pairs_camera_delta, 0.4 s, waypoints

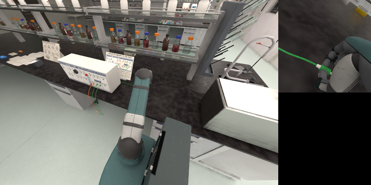R 84 -58 1097, -17 62 77, 45 -64 62, 1, tips 18 34 106, 20 56 108, 6 45 63. Base. Head -66 46. Camera 1595, 0 -70 -72

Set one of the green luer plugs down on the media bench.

position x=+50 y=+36 z=-49 rotation rx=-0.7 ry=+3.7 rz=+3.0 grip=-1 thumb thumb_x=+1 thumb_y=+9 thumb_z=-4 index index_x=+1 index_y=-10 index_z=-5 middle middle_x=+0 middle_y=+0 middle_z=+1 | base forward=+0 left=+0 turn_left=+0.0 | head pan=+0.2 tilt=+0.0
